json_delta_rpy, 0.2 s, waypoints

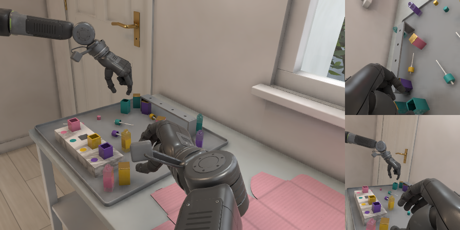R 431 -184 158, -9 71 -70, 66 57 50, 36, tips 15 21 124, 21 72 125, 4 72 125, -12 73 122, -28 75 109. L 659 243 99, 20 15 -97, -57 82 0, 22, tips 15 -21 124, 15 -72 125, 6 -44 74, -10 -40 66, -22 -39 60. Base. Camera 149 -551 472, 62 65 -44, 74 -68 5

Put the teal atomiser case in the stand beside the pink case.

{"right": {"position": {"x": -0.3, "y": -0.1, "z": 0.2}, "rotation": {"roll": 0.1, "pitch": 0.0, "yaw": 0.0}, "thumb": {"thumb_x": 0.1, "thumb_y": -0.3, "thumb_z": 0.1}, "index": {"index_x": 0.0, "index_y": -0.4, "index_z": 0.2}, "middle": {"middle_x": 0.0, "middle_y": -0.1, "middle_z": 0.0}, "ring": {"ring_x": 0.0, "ring_y": -0.1, "ring_z": 0.0}, "little": {"little_x": 0.1, "little_y": 0.3, "little_z": 0.0}}, "left": {"position": {"x": 13.1, "y": 2.8, "z": -7.4}, "rotation": {"roll": -0.1, "pitch": -0.3, "yaw": -3.6}, "thumb": {"thumb_x": 0.1, "thumb_y": 0.1, "thumb_z": 0.0}, "index": {"index_x": 0.0, "index_y": 0.1, "index_z": 0.0}, "middle": {"middle_x": 0.0, "middle_y": -0.3, "middle_z": -0.5}, "ring": {"ring_x": 0.0, "ring_y": 0.0, "ring_z": -0.2}, "little": {"little_x": 0.2, "little_y": 0.0, "little_z": 0.0}}}
